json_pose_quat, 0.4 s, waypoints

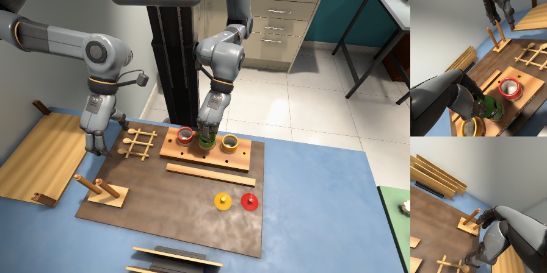R 509 -76 184, 0 0 -100, 93 -36 0, 72, tips 17 2 124, 28 91 124, 6 91 125, -13 40 67. L 425 175 129, 0 0 -100, -94 35 -1, 8, tips 16 -31 124, 24 -55 126, 6 -57 124, -13 -42 57. Base. Camera 785 184 631, -55 -2 -83, -4 100 0
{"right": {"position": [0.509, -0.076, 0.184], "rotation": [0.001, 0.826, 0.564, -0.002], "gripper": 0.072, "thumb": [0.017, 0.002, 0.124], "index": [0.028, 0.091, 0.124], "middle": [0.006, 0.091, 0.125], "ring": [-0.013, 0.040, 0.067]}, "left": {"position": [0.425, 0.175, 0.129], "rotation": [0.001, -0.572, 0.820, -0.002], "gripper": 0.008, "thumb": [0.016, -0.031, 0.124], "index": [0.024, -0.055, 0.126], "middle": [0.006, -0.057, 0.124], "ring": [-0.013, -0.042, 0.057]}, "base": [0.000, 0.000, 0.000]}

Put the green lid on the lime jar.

{"right": {"thumb": [0.016, 0.002, 0.124], "index": [0.028, 0.090, 0.124], "ring": [-0.013, 0.041, 0.066]}, "left": {"position": [0.423, 0.174, 0.126], "rotation": [-0.002, -0.572, 0.820, -0.019], "gripper": 0.000, "thumb": [0.019, -0.046, 0.119], "index": [0.023, -0.046, 0.122], "middle": [0.006, -0.051, 0.122]}}
